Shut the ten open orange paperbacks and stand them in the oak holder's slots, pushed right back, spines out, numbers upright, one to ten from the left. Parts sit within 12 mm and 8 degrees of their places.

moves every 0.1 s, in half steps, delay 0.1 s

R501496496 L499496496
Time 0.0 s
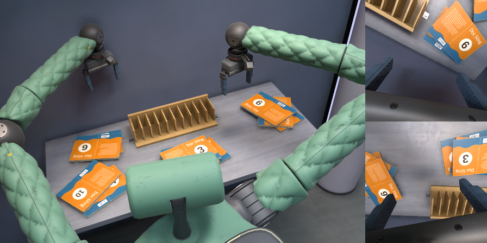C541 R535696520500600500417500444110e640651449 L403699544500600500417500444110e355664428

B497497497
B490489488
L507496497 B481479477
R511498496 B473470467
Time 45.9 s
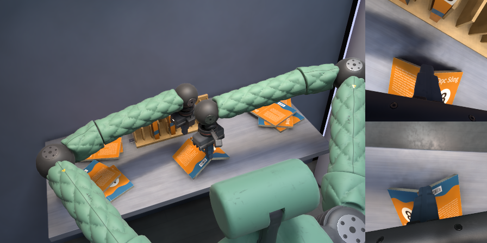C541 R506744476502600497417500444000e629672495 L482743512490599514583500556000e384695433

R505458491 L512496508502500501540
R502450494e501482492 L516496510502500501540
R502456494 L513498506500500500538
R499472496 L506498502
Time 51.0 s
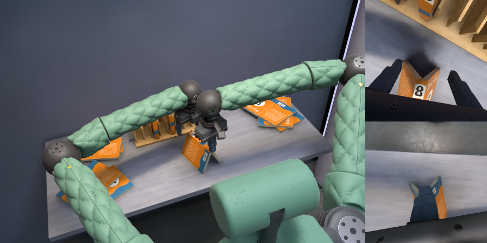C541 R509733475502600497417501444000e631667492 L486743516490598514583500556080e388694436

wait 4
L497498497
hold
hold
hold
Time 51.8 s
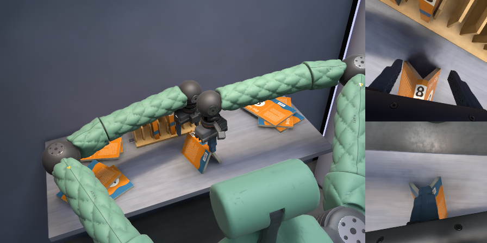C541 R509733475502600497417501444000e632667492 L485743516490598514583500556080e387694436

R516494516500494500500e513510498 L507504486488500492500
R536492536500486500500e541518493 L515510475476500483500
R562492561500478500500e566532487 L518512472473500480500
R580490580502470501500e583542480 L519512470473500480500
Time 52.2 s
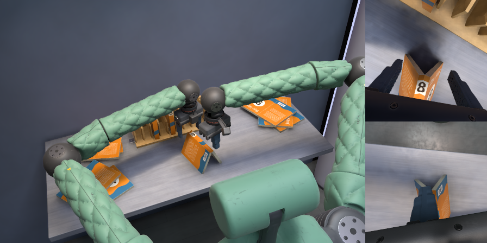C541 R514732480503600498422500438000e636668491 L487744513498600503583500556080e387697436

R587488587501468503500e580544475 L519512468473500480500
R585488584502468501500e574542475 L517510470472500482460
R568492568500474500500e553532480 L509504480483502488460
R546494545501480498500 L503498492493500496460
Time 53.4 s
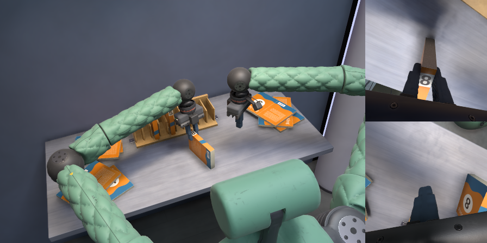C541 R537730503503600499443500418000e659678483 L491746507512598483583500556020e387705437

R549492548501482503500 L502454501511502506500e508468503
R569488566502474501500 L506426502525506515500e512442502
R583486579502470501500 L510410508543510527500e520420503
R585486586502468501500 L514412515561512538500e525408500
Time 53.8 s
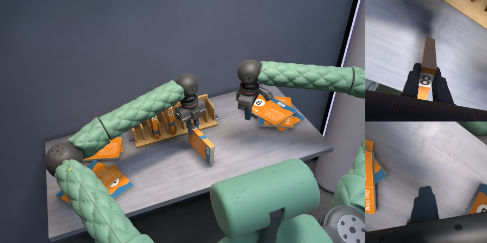C541 R549729516502600499457500410000e667682479 L492736508504600495584499554020e388698437

R585490586500466500500 L514428520574514542500e525412496
R584490588500466500500 L516444520580516544500e525424496
R584488588503468499500 L519462519584516544500e527440501
R585490586503468499500 L524478517586516540500
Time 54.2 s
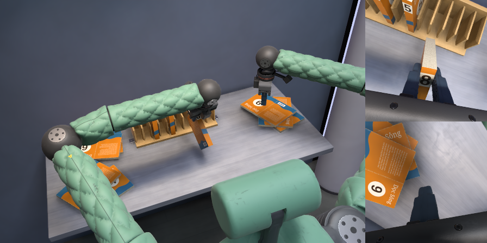C541 R568727535501600499480499402000e675687474 L496723512476584549590500544020e393678435

R585490586502466501500 L525490515585516535500
R584490588500466500500e502508501 L526496511578516531500
R584488588500466500500e496506505 L521498505560512523500
R584486588502468501500e494502506 L513498498539508515500
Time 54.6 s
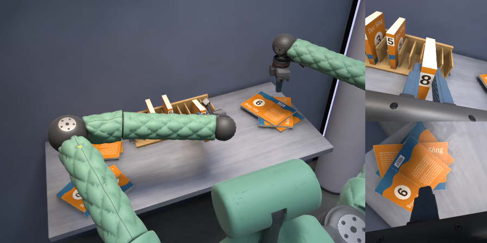C541 R586726554500600499505499400000e679690471 L501721516469534589594500533020e399671438

R580488582503468499500 L505498498521504507500
R574486574503470499500
R555490555502478501500 L499496497
R536492538502486501500
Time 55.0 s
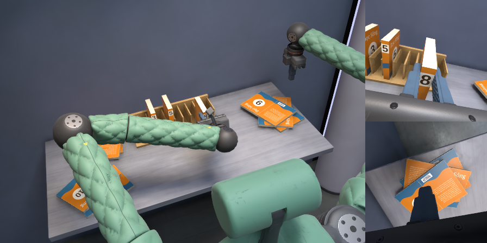C541 R603724571500600499527499404000e679691471 L503721516470521593595500531020e402670440

R514496515
R503496503501498498500
hold
hold
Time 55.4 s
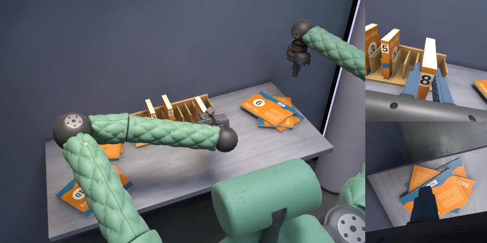C541 R607724574500600499532499405000e678691472 L503721516470521593595500531020e402670440

hold
hold
R497494497 L499496497502500501500
hold
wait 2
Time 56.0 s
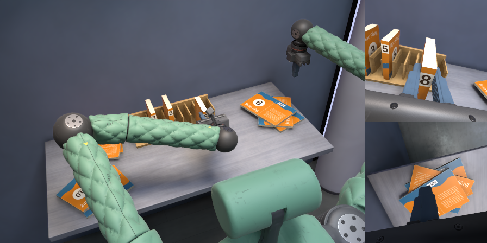C541 R606724574500600499531500405000e678691472 L503721516469521593595500531020e402670440

L496500507
L490502522
L480508546500498500500
L474512565
L471516579
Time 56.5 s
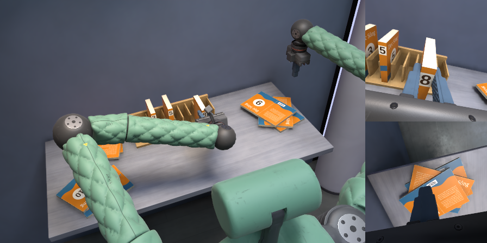C541 R606724574500600500531500405000e678691472 L501723521469521593595500532020e402672440

L470518583e502526511
L473520573e506524513
L478522558
L485518537
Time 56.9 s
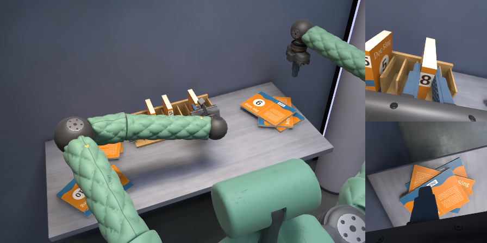C541 R606724574500600499531500405000e678691472 L495727539468521592595500532020e401676441

L491512520
L494506511
L498504506
L499500502
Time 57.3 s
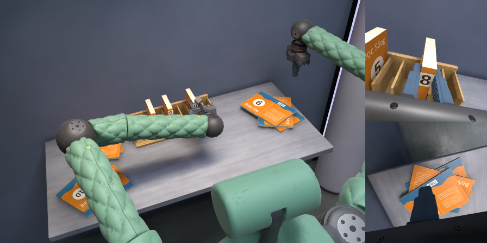C541 R606724574500600500531500405000e678691472 L493731545469521593595500532020e401679442

L498498499500500500510
L498498499500500500504
L499496497
hold
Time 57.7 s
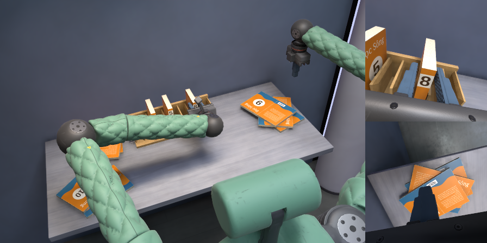C541 R606724574500600500531500405000e678691472 L493732546469522592595500532030e402679443

hold
L499498497
hold
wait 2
R491512501501490498500 L503494484
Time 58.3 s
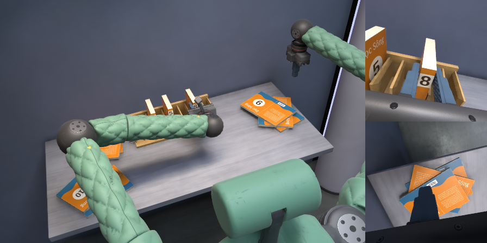C541 R606724574500600499531500405000e678691472 L493732546469521593595500532024e402680443

R484534505503478497500e484506516 L509490467
R475562511504466495500e481512519 L516484446
R470576513504456495500 L524482434498500499500
R471572511504458495500 L541494447477500492500
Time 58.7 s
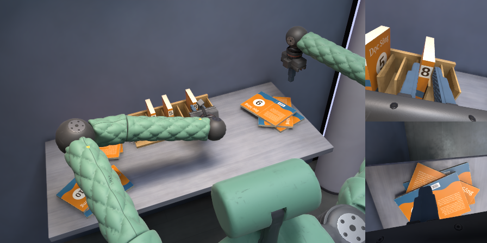C541 R602734576502600502549500413000e677692473 L495730538469522593595500532024e401678442

R480548508503472497500 L558508471455496483500
R490520503503486499500 L569516496443486476500
L571520507435476474476e576522551
R499496497 L567520508437462468500
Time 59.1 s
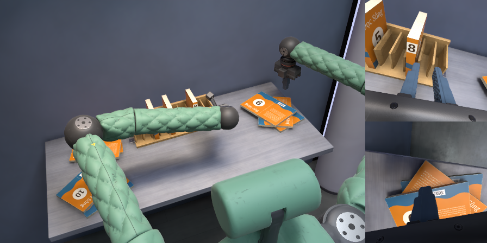C541 R599743578504600504564500423000e675696476 L508733533468554578592500538024e407678446

L562518504442446465500
L556516502452440462500
L558514503457436458500e584556545
L560514504462434455500e575534534
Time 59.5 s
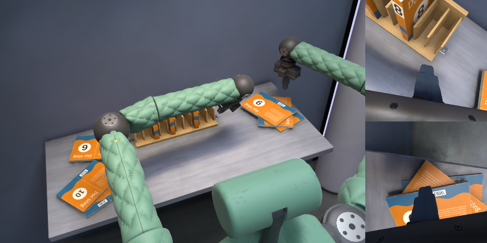C541 R599743578504600504564501423000e675696476 L521737535466587535570499571000e426686457

L568510506469432454500e566538529
L573508510481426456500e559550526
L575510517491420465500
L579508523496414480500
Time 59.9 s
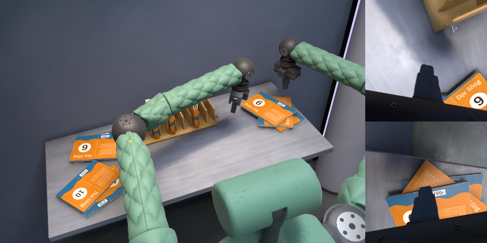C541 R599743578504600504564501423000e675696476 L536740538488599503524500597000e438693463

L582510526499410489500
L582508526501410496500e603516520
L573508523502416501500e600508515
L554502516502436501500e578508507
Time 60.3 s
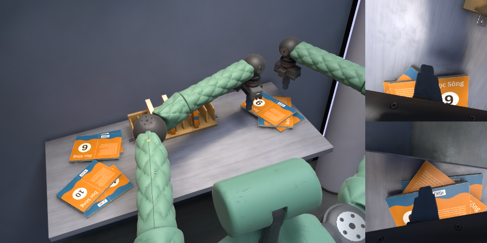C541 R599743578504600504564501423000e675696476 L554742544495600496459501591000e455698467

L533502509503458499500
L513498505502478501500
hold
hold
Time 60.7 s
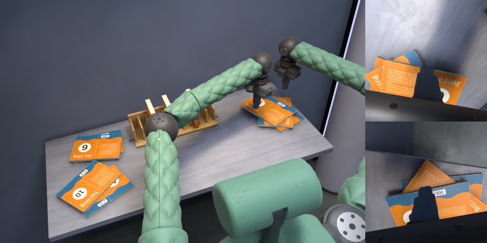C541 R599743578504600504564501423000e675696476 L560743546495600496435500576000e464698468

L499498496
hold
hold
R496514494 L502514501501502498500
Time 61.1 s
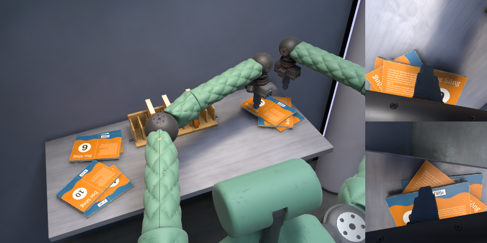C541 R599743578504600504564501423000e675696476 L561743546495600496436500577000e465698468

R492532491498500499500 L507532504
R492548491e490516511 L507550504
R494552494e490514511 L506554502503500499500
R496550494 L502552501
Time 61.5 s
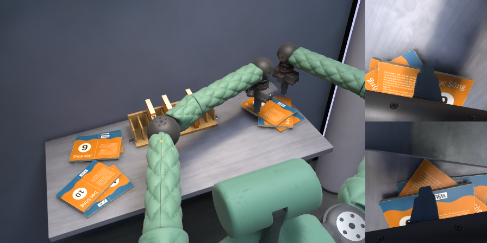C541 R598752577504600503564499423000e675698476 L562752547496600496436500577000e466702468

R498542495 L501540498
R498530495 L501528498
R498516495 L501518498
R494504494 L504504501
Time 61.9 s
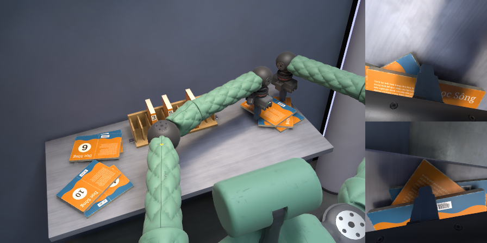C541 R598760577504600503564500423000e675701476 L562760548496600497436500577000e465708469

R491498490 L508498503
R491496490 L507496504
R494494494 L503496503
R494486494 L504488501
